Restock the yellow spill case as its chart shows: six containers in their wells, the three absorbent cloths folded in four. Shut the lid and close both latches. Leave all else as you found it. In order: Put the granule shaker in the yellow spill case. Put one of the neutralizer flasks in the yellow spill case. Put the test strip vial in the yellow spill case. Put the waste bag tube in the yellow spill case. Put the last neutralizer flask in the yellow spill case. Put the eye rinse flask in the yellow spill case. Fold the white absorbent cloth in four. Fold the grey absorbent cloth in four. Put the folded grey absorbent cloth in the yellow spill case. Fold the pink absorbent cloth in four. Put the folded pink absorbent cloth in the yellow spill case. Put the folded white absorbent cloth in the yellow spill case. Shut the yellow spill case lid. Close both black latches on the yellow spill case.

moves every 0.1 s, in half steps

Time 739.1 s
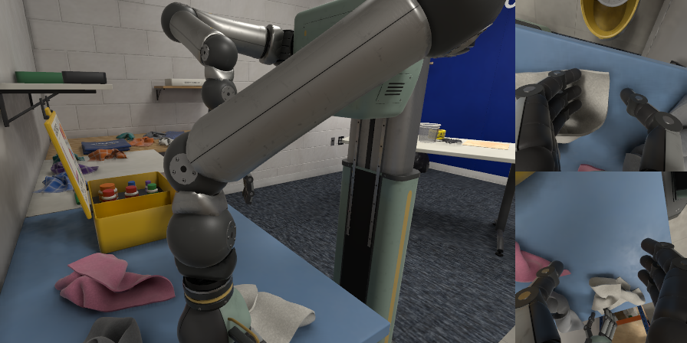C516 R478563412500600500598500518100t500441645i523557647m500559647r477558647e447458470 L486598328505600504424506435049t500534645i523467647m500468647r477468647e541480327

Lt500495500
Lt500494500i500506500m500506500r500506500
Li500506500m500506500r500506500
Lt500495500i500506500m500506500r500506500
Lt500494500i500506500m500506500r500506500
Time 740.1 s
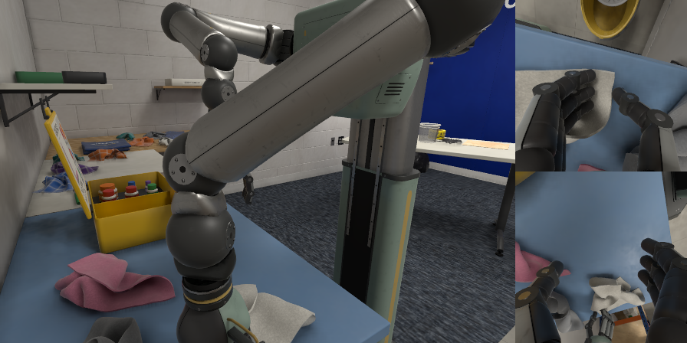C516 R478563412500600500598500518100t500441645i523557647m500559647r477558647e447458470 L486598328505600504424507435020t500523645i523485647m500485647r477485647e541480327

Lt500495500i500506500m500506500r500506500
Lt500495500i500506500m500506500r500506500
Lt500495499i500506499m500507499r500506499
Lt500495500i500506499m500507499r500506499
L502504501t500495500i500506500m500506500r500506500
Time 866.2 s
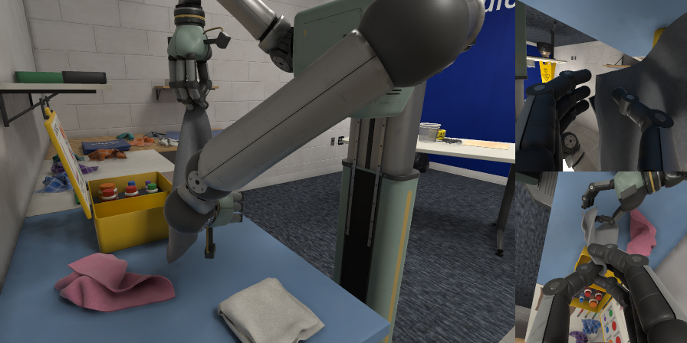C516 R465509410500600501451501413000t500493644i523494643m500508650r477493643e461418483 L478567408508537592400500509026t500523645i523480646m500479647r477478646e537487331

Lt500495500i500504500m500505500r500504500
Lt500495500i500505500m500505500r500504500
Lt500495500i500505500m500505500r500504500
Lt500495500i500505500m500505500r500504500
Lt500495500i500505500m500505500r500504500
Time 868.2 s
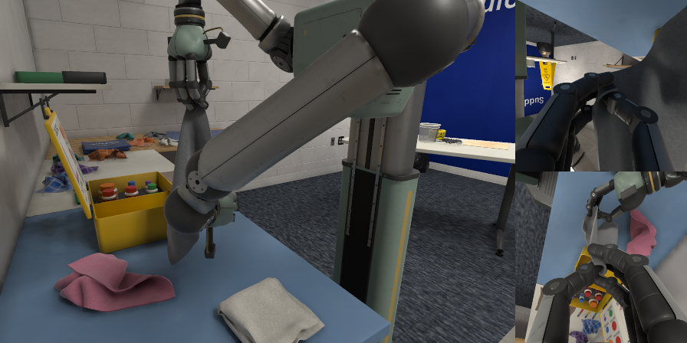C516 R465509410500600501451501413000t500493644i523494643m500509650r477493643e461418483 L478567408509537592400500509000t500507645i523508643m500490648r477503643e537487331

hold
Lr500502499
hold
hold
hold
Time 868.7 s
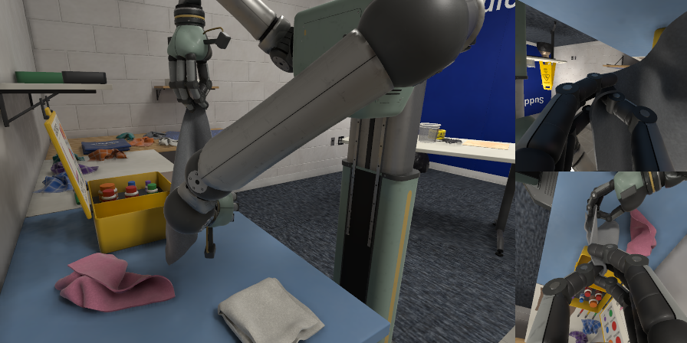C516 R465509410500600500451501413000t500493644i523494643m500509650r477493643e461418483 L478567408509537592400500509000t500506645i523510642m500490648r477504642e537487331

hold
hold
hold
hold
hold
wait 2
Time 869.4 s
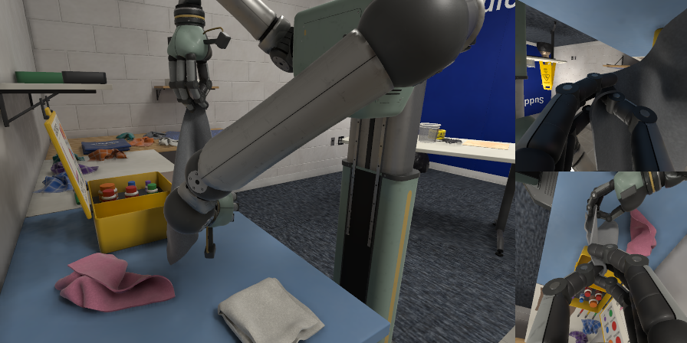C516 R465509410500600500451501413000t500493644i523494643m500509650r477493643e461418483 L478567408509537592400500509000t500506645i523510642m500490648r477504642e537487331

hold
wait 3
L502498501
R497498507500502500500e503496503 L503496497496498499500
R494498512 L506494490489496498500
R492498516498502499500 L507490486487494497500e506468490
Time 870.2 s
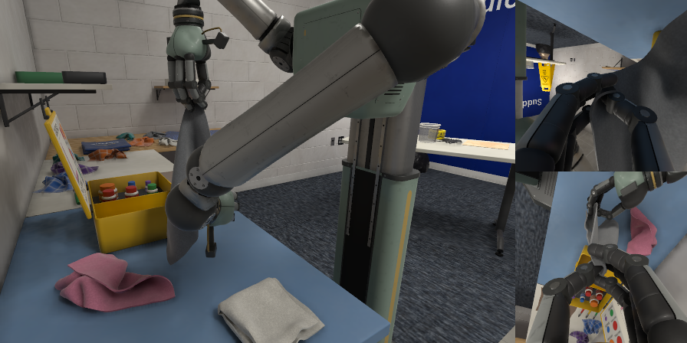C516 R464509411500600500451501413000t500493644i523494643m500509650r477493643e461418484 L478567407507540591400501508000t500506645i523510642m500490648r477504642e538486330

R492498516498502499500 L507488486485494497500e506466490
R488500517500504498500 L507488486485494497500
R488500517500504498500 L507486484483492496500
R488500519 L508484480481492496500
R488502519498504499500 L508482480481492496500
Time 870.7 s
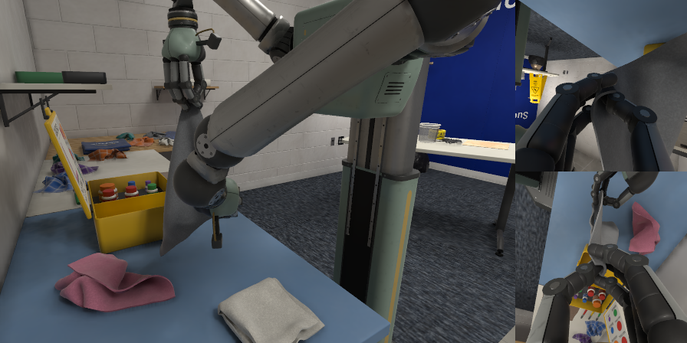C516 R461509415502600499448500414000t500493644i523494643m500509650r477493643e459419490 L479563402503553585400505500000t500505645i523510642m500490648r477504642e542476326

R487504522 L508480480480490494500
R487504522498504499500 L506478482478490495500
R487504522 L506476480476490495500
R487508522500504498500 L506474480476490495500
R487510522500504498500 L506472480476490495500
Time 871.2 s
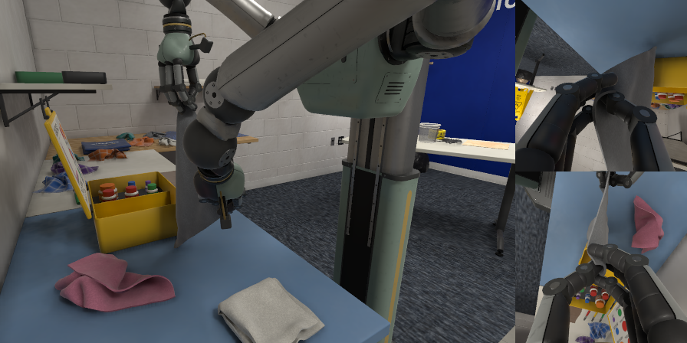C516 R457511421504600498445500416000t500493644i523494643m500509650r477493643e456421496 L481558396498569572401508489000t500505645i523510642m500489648r477504642e547465324

R487510522498506499500 L503470479476490493500
R488510519498506499500 L502470481476490493500
R488512519498504499500 L502468483474490494500
R488514519498504499500 L502468483474490496500
R490514519499504496500e495510514 L502466483474488496500e493450516
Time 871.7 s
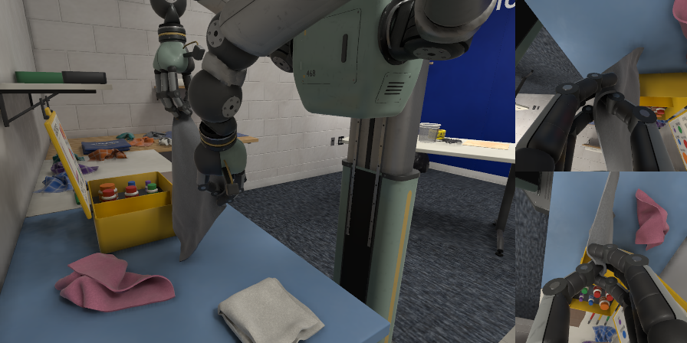C516 R453515426505600495442499419000t500493644i523494643m500509650r477493643e453424502 L481550390495584554403509477000t500505645i523510642m500489648r477504642e548453325

R492516516499504496500e494508512 L501466485474488494500
R491516514498504499500 L499464486476490493500
R493516512498504499500 L497466488476490495500
R494516512498504499500 L498466490476490495500
R494516510498506499500 L498466490476490495500
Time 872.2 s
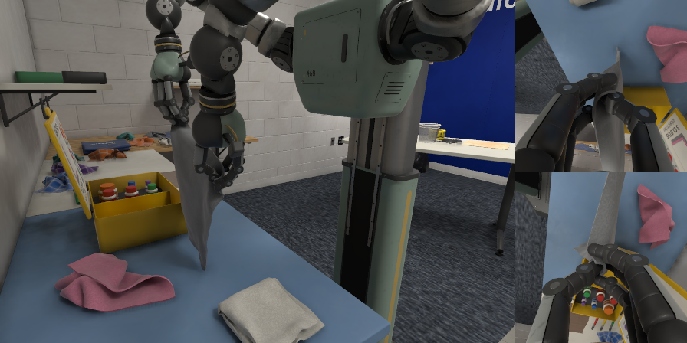C516 R450520429508599493439500421000t500493644i523494643m500509650r477493643e452427506 L480542386495594533407507465000t500505645i523510642m500489649r477504642e546441331

R496516509 L496468493478490495500
R497516507500504498500 L497468495478490495500
R497516507500504498500 L497470495480490494500
R497514505 L495472495483492496500
R499512504498502500500 L495474497483492496500
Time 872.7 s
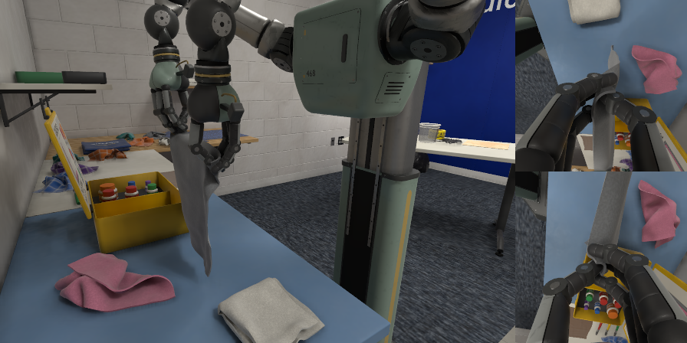C516 R449525430509599492436500423000t500493644i523494643m500509650r477493643e450431508 L479534383497599514411504455000t500505645i523510642m500489649r477504643e541431339

R500512502498504499500 L497476497483492498500
R501510504 L498478499485494497500
R500510502500502500500 L498478499487494497500m500519492
R500508502500502500500 L498482499489494496500
R502504501
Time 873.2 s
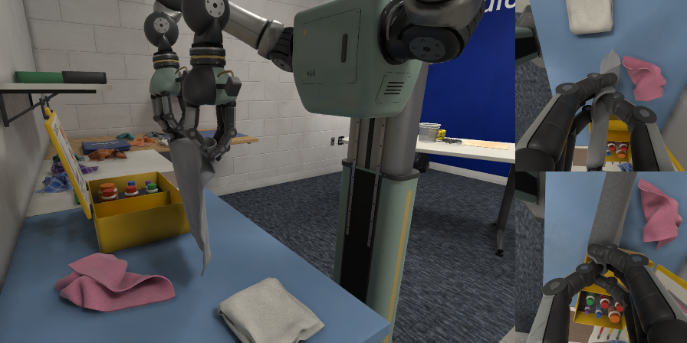C516 R449528431510599491434500425000t500493644i523494643m500509650r477493643e449433509 L477528382500600501414500450000t500505645i523510642m500489649r477504643e537425346

L502496500
hold
hold
hold
hold
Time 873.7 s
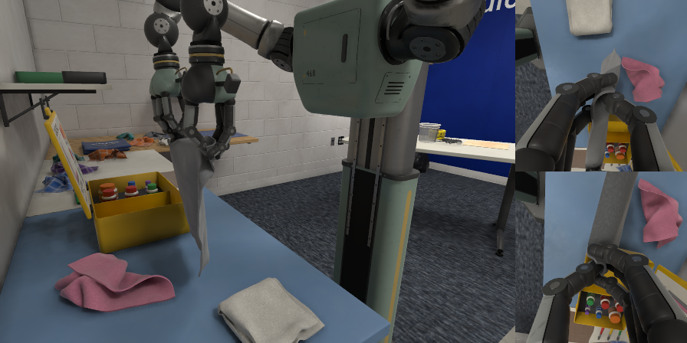C516 R449528431510599491434500425000t500493644i523494643m500509650r477493643e448433509 L477528382500600500414500449000t500505645i523510642m500489649r477503643e536425347

hold
hold
hold
hold
hold
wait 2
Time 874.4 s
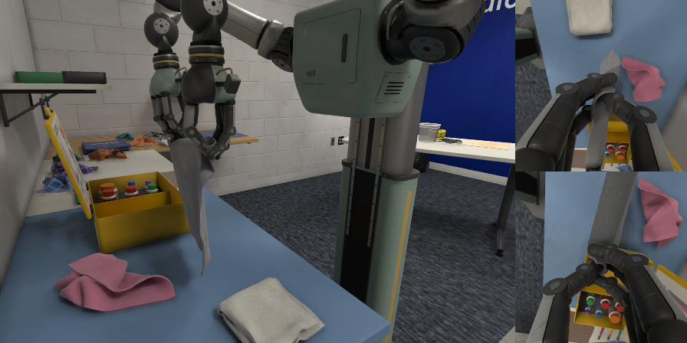C516 R449528431510599491434500425000t500493644i523494643m500509650r477493643e449433509 L477528382500600500414500449000t500505645i523510642m500489649r477503643e536425347

hold
hold
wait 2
R502504501 L506504501
R505512503 L509510504
R510522506 L512518507
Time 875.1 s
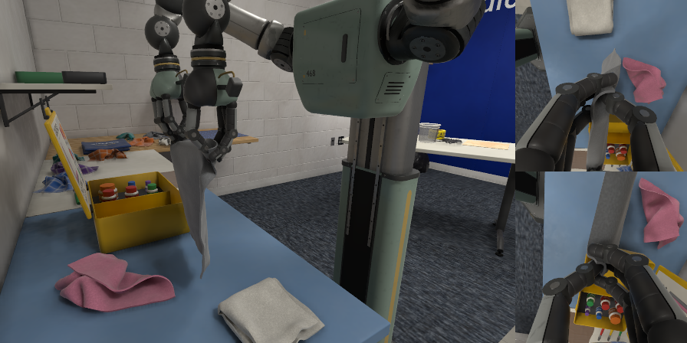C516 R449530431510599491434500425000t500493644i523494643m500509650r477493643e448434509 L478530383500600500414500449000t500505645i523510642m500489649r477503643e536426346

R512528507 L514524509e492508502
R516534508e493514497 L521528511
R521536510e493514497 L526528516499500502500
R526534513e494516499 L533526517
R528530516e493518504 L535522518
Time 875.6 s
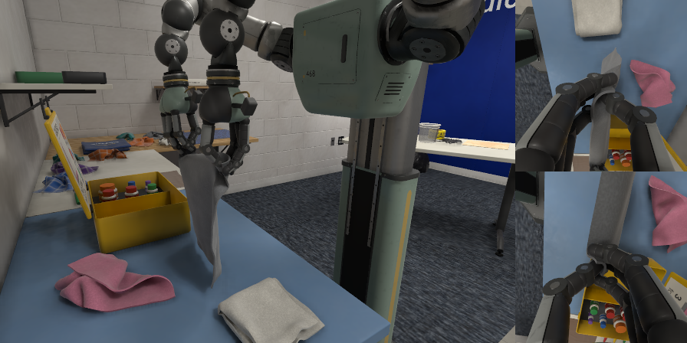C516 R454539433510599491434500425000t500493644i523494643m500509650r477493643e447438509 L484537387500600499414499449000t500505645i523510642m500489649r477503643e535428346

R533528519e494516508 L536520520
R536524520500502500500e496512507 L534518521
R536524522 L533520519
R534522521 L533522517501500498500
R533524519501500498500 L533524517
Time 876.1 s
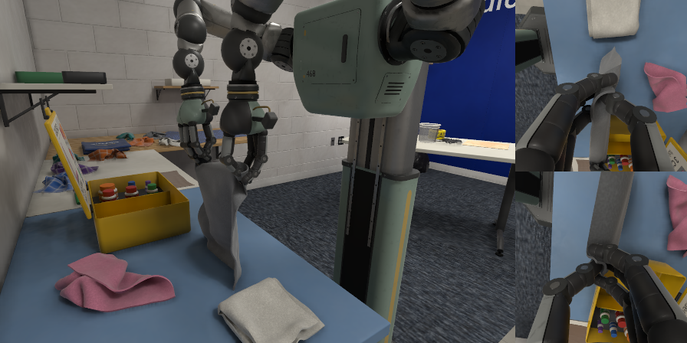C516 R463546439510599491433500425000t500493644i523494643m500509650r477493643e445441512 L493543392501600500414501449000t500505645i523510642m500489649r477503643e534431345

R533524517 L533524517503500497500
R533526519503500495500 L531526517503500495500
R531526517503500495500 L530526515503500495500
R531526517503500495500 L530528515
R531528519e495514495 L530528515503500497500
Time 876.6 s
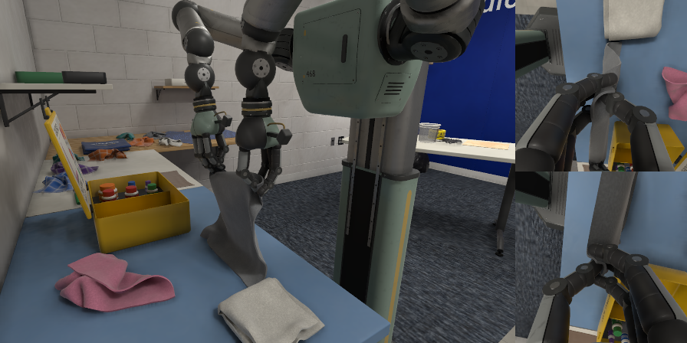C516 R471553443514599493433504425000t500493644i523494643m500509650r477493643e444446512 L500551396504600502414505449000t500505644i523510642m500489649r477503643e531436344

R529528518501500498500 L528528516503500495500
R529528518503500495500 L528528514
R528530516503500495500e491534498 L528530514503500495500
R528530516503500495500e491546498 L526530514505500495500
R526530516505500495500e491542498 L526532514505500495500
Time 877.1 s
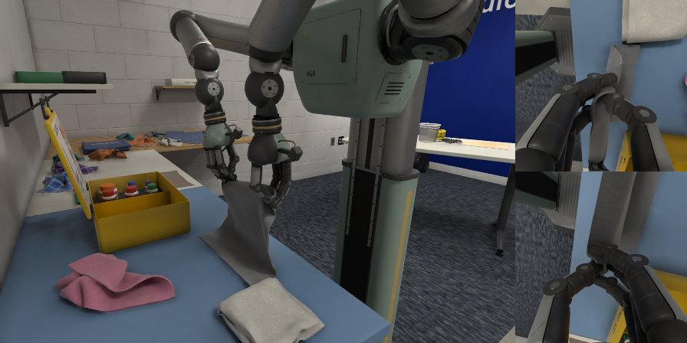C516 R478562448519598496434509426000t500493644i523494643m500509650r477493643e442454511 L507560401509599505414510450000t500505644i523510642m500489649r477503643e528443344

R526532516504500493500e494532493 L526532514503500493500
R526532514503500493500 L526532513503500493500
R526532514503500495500 L526530513503498495500
R528534516505500495500 L526532514505498495500
R526532514505500495500 L524532513505500495500e490526500
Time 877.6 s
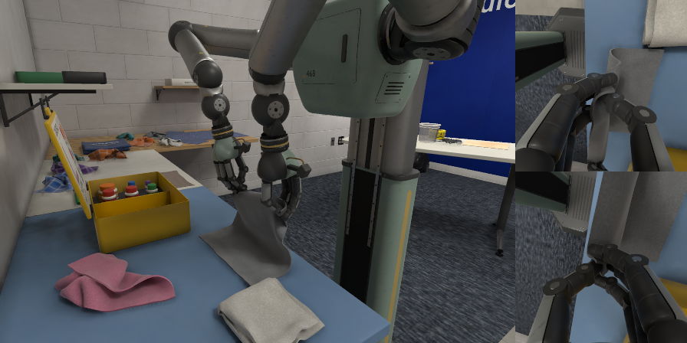C516 R485571452524597499435516426000t500493644i523494643m500509650r477493643e440462509 L514569405515599509415517449000t500505644i523510642m500489649r477503643e524451344

R524528513503500495500e496534501 L523528511503500495500
R519524512503500495500e497544507 L521524510501500496500
R514518509 L516518508501500498500
R510512506501500498500 L512512506502500500500
L509506502502500500500
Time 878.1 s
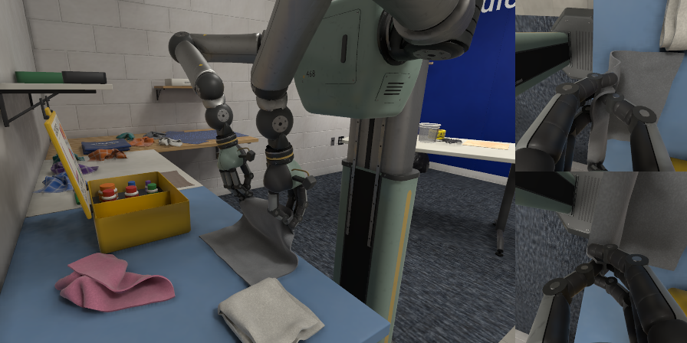C516 R489576454528596501435520426000t500493644i523494643m500509650r477493643e440469510 L518574407517598510416520450000t500505644i523510642m500489649r477503643e522456345

R504500501 L504500499
hold
hold
hold
R497500497502500500500 L499500496501500498500
R494500493503502497500 L494500493503500495500
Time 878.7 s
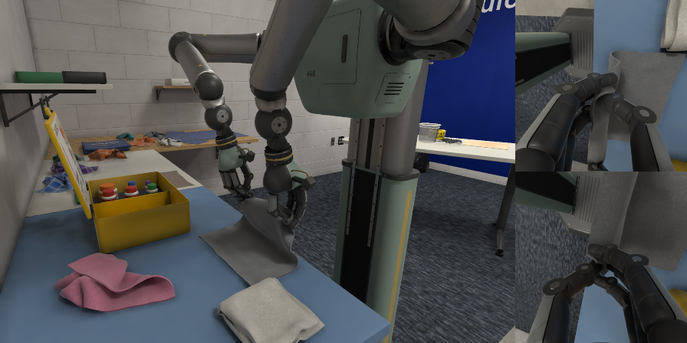C516 R489577454529596502435521426000t500493644i523494643m500509650r477493643e440470509 L517574406519598511416522450000t500504644i523510642m500489649r477503643e522456344

R487500489505502495500 L487500489505500495500
R482500484507502494500 L482502486504500493500
R477502481508502492500 L479504482506500488500
R475502479510502489500 L479504482507500488500
R475504479510504491500 L477506481507498488500e503520493
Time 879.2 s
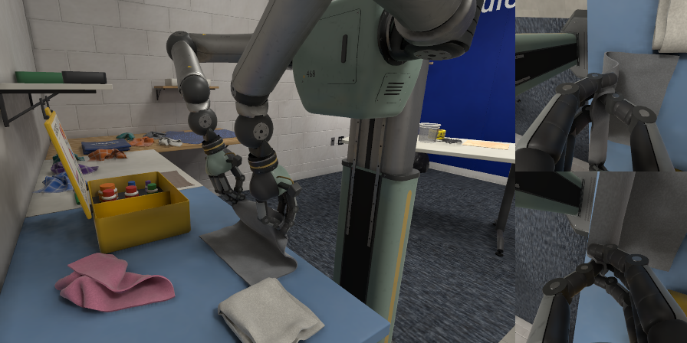C516 R483577449536593508436531430000t500493644i523494643m500509650r477493643e439470504 L512575402528595516418532452000t500504644i523510642m500489649r477503643e523458343

R477508479510504491500 L475510481507498488500e501532494
R475510479508502490500 L475514481507500488500e496532499
R475512479506500490500 L477516479506500490500
R475516481506500492500 L477518481506500490500
R477518481506500492500 L479520482504500491500e488530509
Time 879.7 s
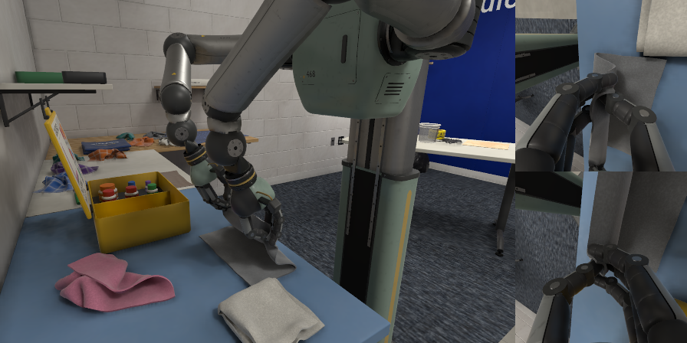C516 R476581444544589514438542433000t500493644i523494643m500509650r477493643e440473495 L505580397538590522423544454000t500504644i523510642m500489649r477503643e522465343

R479518480506500490500 L480522484504500491500e488540511
R479520482504500491500 L482524484506500490500e484536512
R480522484504500493500 L482526484504500493500
R480524486505500495500 L482526486503500495500
R483526488 L485526489501500498500e489532515
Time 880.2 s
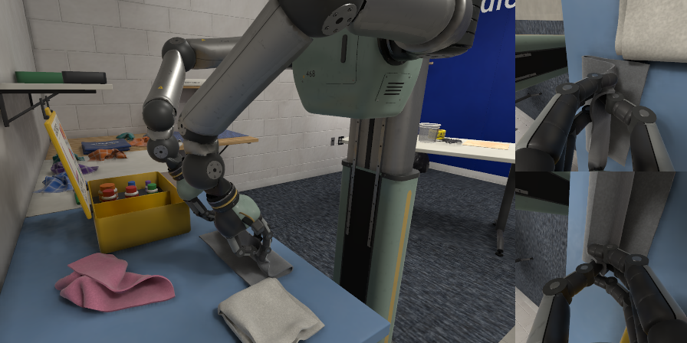C516 R470587439551584518442549436000t500493644i523494643m500509650r477493643e441477485 L499587392544586526426551456000t500504644i523510642m500489649r477503643e518473347

R485526487501500498500 L488528491501500498500e493538514
R489524488 L491528490501500498500e491536514
R490522492501500498500 L492524492
R492516494 L495516495
R497510497 L497510497500500500500
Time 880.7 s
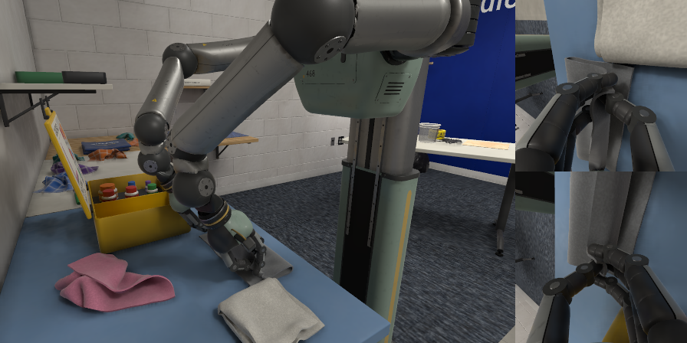C516 R466593436553583519443551436000t500493644i523494643m500509650r477493643e444482478 L496593390545585527427552457000t500504644i523510642m500489649r477503643e516480349

R500504500 L500506498
hold
L502498501500500500500
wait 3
R502498500 L504500499
hold
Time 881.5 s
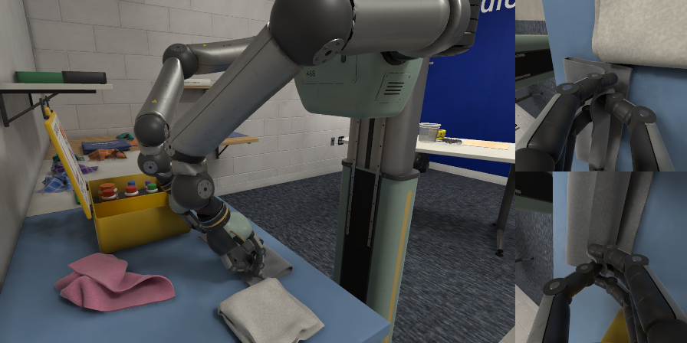C516 R466594436552583519443551436000t500493644i523494643m500509650r477493643e444483478 L496594390545585527427553457000t500504644i523510642m500489649r477504643e516481350

L504498499
hold
L502498500
hold
Rt500508496i500502501m500487494r500503501 Lt500485491i500497501m500517493r500499500
Rt500498499i500512503m500497496r500513503 Lt500498496i500486503m500507496r500490502
Rt500488501i500517502m500509497r500517502 Lt500513500i500476504m500495497r500481503
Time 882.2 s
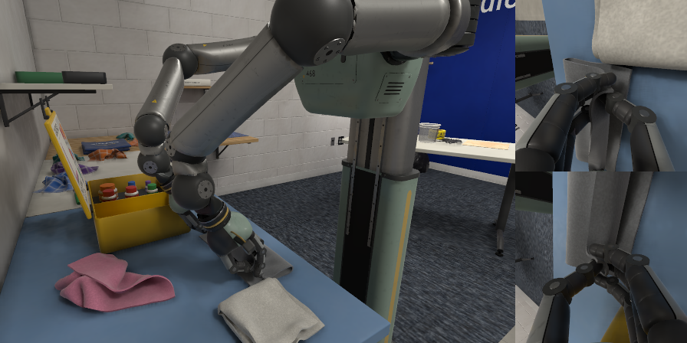C516 R466594436552583519443551436000t500493643i523497644m500509650r477497644e444483478 L496594390545585527427553457000t500504644i523506643m500488649r477501643e516481350

Rt500484502i500520502m500512498r500519502 Lt500518501i500474504m500491498r500481503
Rt500484501i500518501m500512498r500518501 Lt500519502i500481503m500490499r500484502
Rt500491500m500507499 Lt500511501m500493500
Rt500497500m500502500 Lm500497500
Lt500501500i500498500
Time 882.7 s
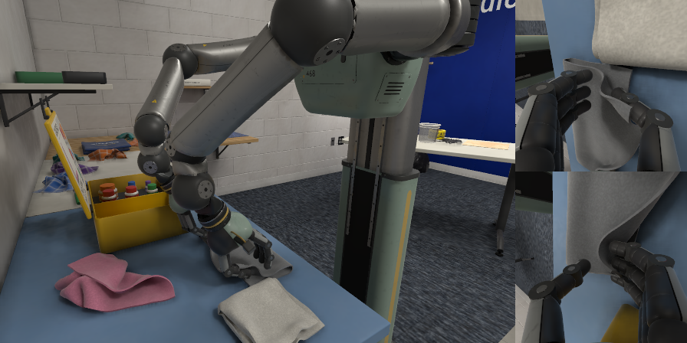C516 R466594436552583519443551436026t500477645i523520646m500521646r477520646e444483478 L496594390545585527427553457026t500523645i523480647m500479646r477480646e516481350

hold
hold
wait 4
R495494495 L495494495
R488486491 L486486491
R478476487 L477476489
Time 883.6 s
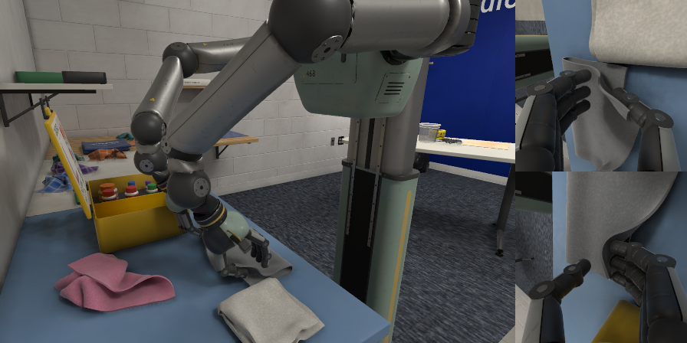C516 R464592435552583519442551436026t500477645i523520646m500521647r477521646e444482477 L494592388546585527427553457027t500523645i523479647m500479646r477479646e516480350

R474468487 L473468488498498500500
R479460490496492509500e500462492 L475462489491492506500
R486454493494486518500e496448499 L481458496486486509500
R493448497492484520500 L486452501482482512500
R494444501492484520500 L487450505482482512500
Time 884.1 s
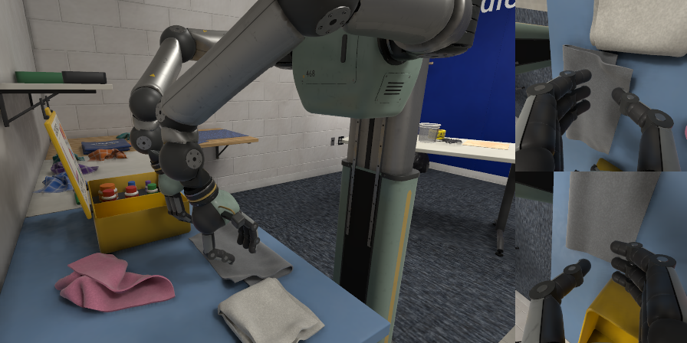C516 R459580432540590519444541428026t500477645i523520646m500521647r477521646e443471477 L488581387536591522429542444027t500523645i523479647m500479646r477479646e517473348

R492446510492482518500 L490454511484480512500
R493452514490480517500 L493462514486480511500
R492454520489478515500 L496468517486478511500
R494458526490478511500 L498470519488478511500
R495460530490478509500e500456537 L499470521490476509500
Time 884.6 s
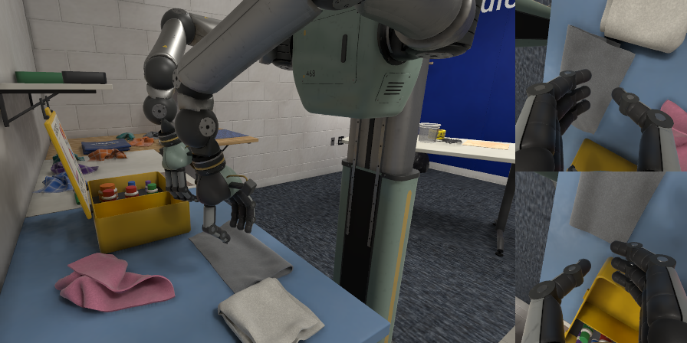C516 R456568437524596516454526415026t500477645i523520646m500521647r477521646e442458487 L485572391523596516439527426027t500523645i523479647m500479646r477479646e522466342

R493458530488478511500 L499468523490476509500
R493456532488478511500 L500468525488478511500
R493456532490478511500 L500468525488478511500
R493456532490478511500 L500468525488476511500e497478507
R493458532490478511500 L499470523490476511500
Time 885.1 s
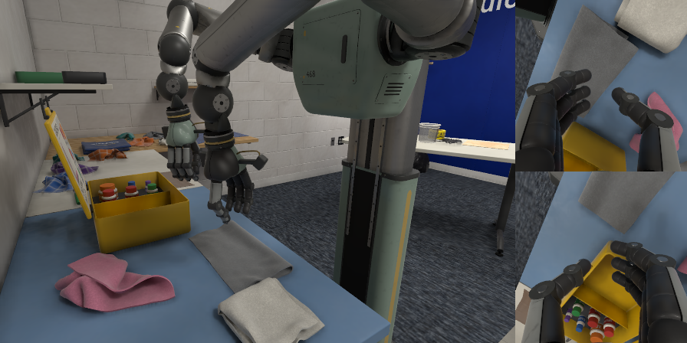C516 R453557446511599510471512405026t500477645i523520646m500521647r477521646e443447501 L484564397510599509455513412027t500523645i523479647m500479646r477479646e523462342

R493458532488476511500 L498468525490478511500
R495458532488476511500 L500468525490478509500
R494462528492480508500 L499472523490480509500
R493468524494484508500e512478542 L500476518490482509500e487474522
R496476517493488506500 L501482512493486506500e489470521
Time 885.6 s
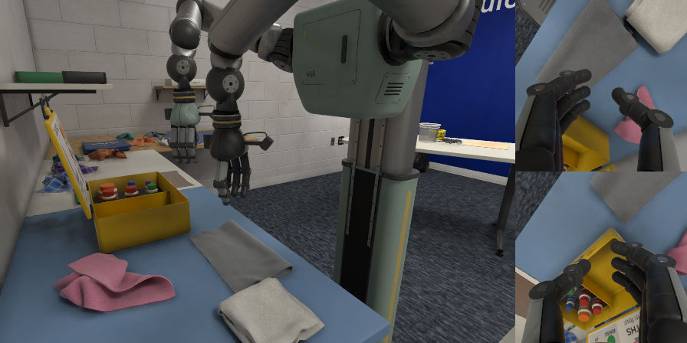C516 R451547453502600501489502401026t500477645i523520646m500521647r477521646e446440516 L483556403501600501472502404027t500523645i523479647m500479646r477479646e521456346

R500482510495490505500 L500486508497492503500e492472518
R501490506 L503494503499496502500
hold
hold
L502498500
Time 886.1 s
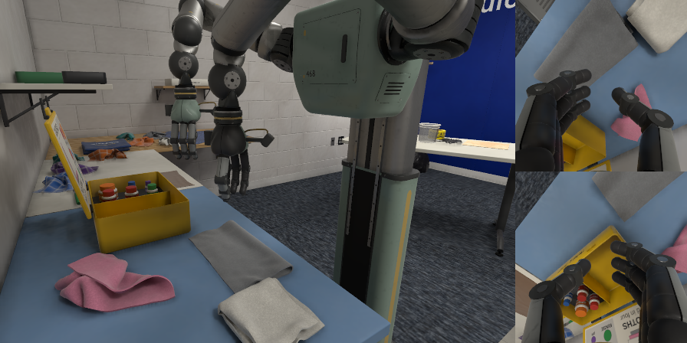C516 R451546454500600500492500400026t500477645i523520646m500521647r477521646e448439520 L483555404500600500475500403027t500523645i523479647m500479646r477479646e520452348

hold
hold
hold
R504498499
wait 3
L502504501500496500500t500504500i500496500m500496500r500496500
L503508503500492500500t500507500i500493500m500493500r500493500
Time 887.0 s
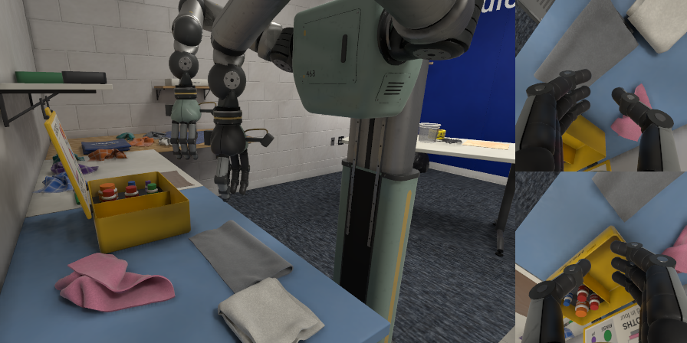C516 R451546454500600500492500400026t500477645i523520646m500521647r477521646e448439520 L483556404500600500476500403028t500524645i523478647m500478646r477478646e520453348

L503514505500488500500t500510500i500490500m500490500r500490500
L504520507500484500500t500511500i500489500m500489500r500489500
L504526507500480500500t500512500i500488500m500489500r500488500
L504528507500478500500t500512500i500488500m500489500r500488500
L504528509500478500500t500513500i500488500m500488500r500488500
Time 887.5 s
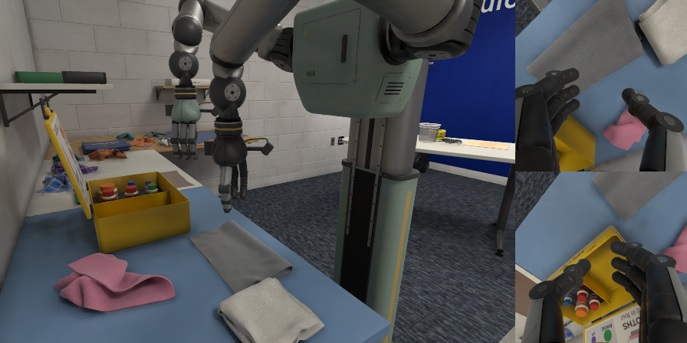C516 R451546454500600500492500400026t500477645i523520646m500521647r477521646e448439520 L483562406501600500492500400058t500538645i523462647m500463647r477462647e517458349

L504528509500478502500t500513500i500488500m500488500r500488500
L504530509500478502500t500513500i500488500m500488500r500489500
L506530509500476500500t500512500i500489500m500488500r500489500
L504528509500476500500t500512500i500489500m500489500r500489500
L504528509500478500500t500512500i500489500m500489500r500488500
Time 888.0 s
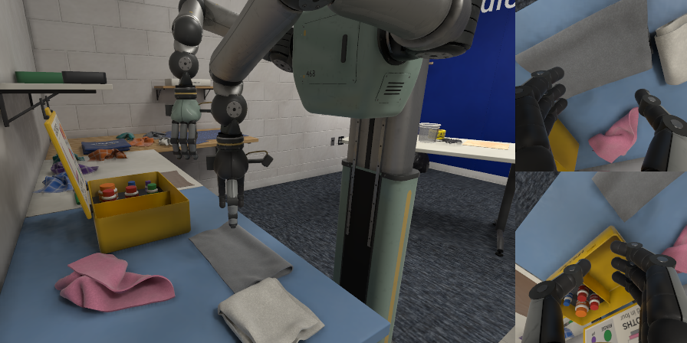C516 R451546454500600500492500400026t500477645i523520646m500521647r477521646e447439520 L484570408501600500514500401094t500556645i523445647m500444647r477445647e515465351

L504528509499478502500t500513500i500489500m500489500r500488500
L504530509500476502500t500512500i500489500m500489500r500489500
L504528509500478500500t500511500i500489499m500491500r500489500e492520510
L504526509500478500500t500506500m500493499
L504524507500478500500t500505500m500496500
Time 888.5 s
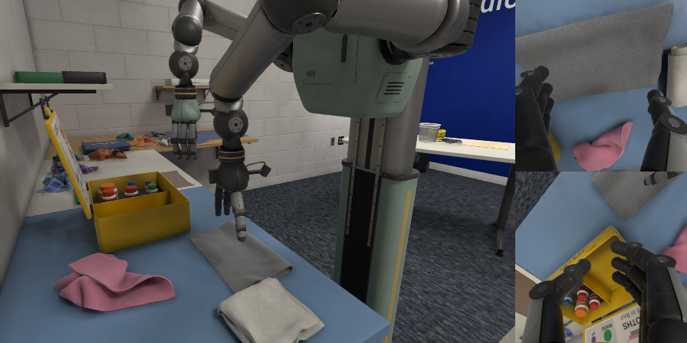C516 R451545454500600500492500400026t500477645i523520646m500521647r477521646e447439519 L484578411500600500534500406126t500573646i523427647m500428647r477426647e513472354

L503524505500478500500t500503499
L503524505500478502500
L503526505500480502500
L503532505500488500500t500501500
L504542507
